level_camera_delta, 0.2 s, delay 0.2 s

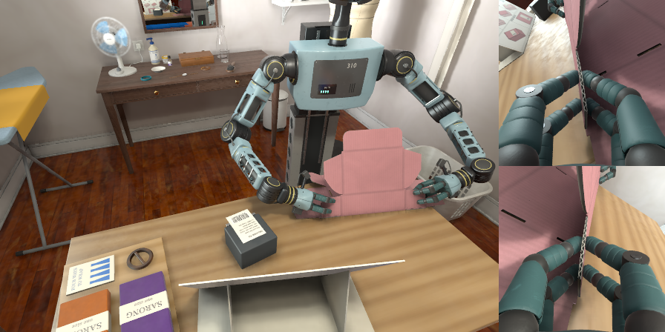R 256 699 715, 92 38 7, 27 -50 -83, 0, tips 19 -4 131, 19 9 131, -19 6 129, -19 -6 131. L 573 699 753, -91 38 -16, 6 50 86, 0, tips 18 5 131, 19 -8 131, -19 -5 130, -19 8 131. Base. Camera 1520, -1 60 80, 100 2 0

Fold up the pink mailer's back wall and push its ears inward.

R500498493535520497500t500516492i500466476m500475483r500534473 L501498493534480512500t499482490i501535476m501526483r501467475
